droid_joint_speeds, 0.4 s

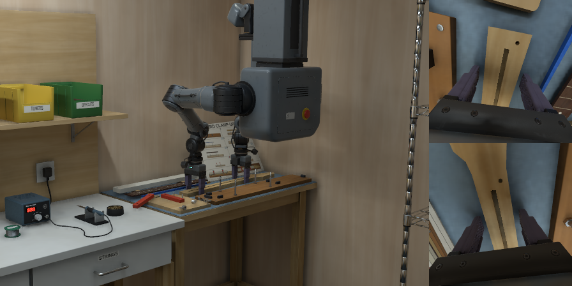R joints 90 44 -124 85 -56 3 39, 506 -338 919, 0 0 -100, -100 -4 0, 64. L joints 89 -4 -126 71 -56 10 81, 493 -20 919, 0 0 -100, 100 3 0, 73. Torso joints 776. Base. Camera -1530 1867 1588, 70 -70 -16, -70 -71 1

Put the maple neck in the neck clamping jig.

[0.00, 0.00, 0.00, 0.00, 0.00, 0.00, 0.00, 0.76, 0.00, 0.00, 0.00, 0.00, 0.00, 0.01, 0.00, 0.65, 0.000, 0.000, 0.000, 0.000]
